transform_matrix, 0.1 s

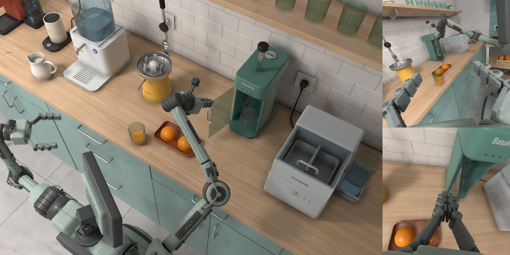R 702 -68 239, 74 -15 -65, -19 -98 1, 0. L 274 316 244, 62 -78 -7, -78 -62 -2, 116. Camera -139 -551 1416, 48 33 -81, 56 -83 0
right matrix: 0.640 -0.195 0.743 0.702 -0.123 -0.981 -0.151 -0.068 0.758 0.005 -0.652 0.239; gripper: 0.000
left matrix: 0.031 -0.781 0.624 0.274 -0.063 -0.624 -0.779 0.316 0.998 -0.015 -0.069 0.244; gripper: 0.116

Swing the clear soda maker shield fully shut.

right matrix: 0.652 -0.177 0.737 0.695 -0.113 -0.984 -0.136 -0.106 0.750 0.006 -0.662 0.239; gripper: 0.001
left matrix: 0.032 -0.781 0.624 0.275 -0.064 -0.624 -0.778 0.316 0.997 -0.015 -0.070 0.244
